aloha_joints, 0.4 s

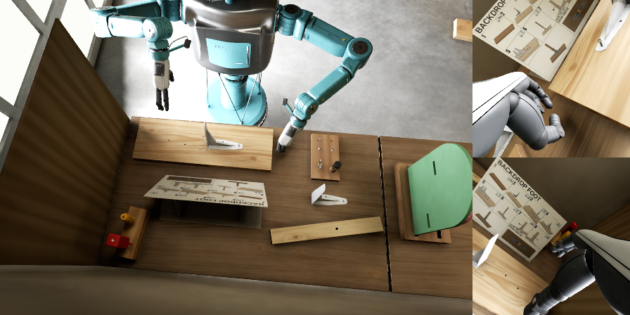R joints 130 39 -79 104 84 -97 64, 517 -157 342, 0 0 -100, 100 0 0, 96, tips 15 -12 123, 21 106 124, 4 106 125. L joints 111 68 -107 112 70 -47 31, 544 289 76, 2 1 -100, -93 38 -2, 5, tips 18 -32 107, 18 -62 107, 6 -43 74. Torso joints 224. Base. Camera 1054 153 1294, -33 -4 -94, -14 99 1
[1.937, 1.184, -1.875, 1.959, 1.229, -0.815, 0.533, 0.05, 0.018, -0.032, 0.107, 0.018, -0.062, 0.107, 0.006, -0.043, 0.074, 2.263, 0.683, -1.383, 1.815, 1.474, -1.684, 1.115, 1.00, 0.015, -0.012, 0.123, 0.021, 0.106, 0.124, 0.004, 0.106, 0.125, 0.224, 0.000, 0.000, 0.000]

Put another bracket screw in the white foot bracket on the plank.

[1.901, 1.373, -1.845, 1.818, 1.494, -0.772, 0.084, 0.06, 0.017, -0.032, 0.107, 0.017, -0.062, 0.107, 0.006, -0.044, 0.074, 2.263, 0.682, -1.383, 1.815, 1.474, -1.685, 1.115, 1.00, 0.015, -0.012, 0.123, 0.021, 0.106, 0.124, 0.004, 0.106, 0.125, 0.224, 0.000, 0.000, 0.000]
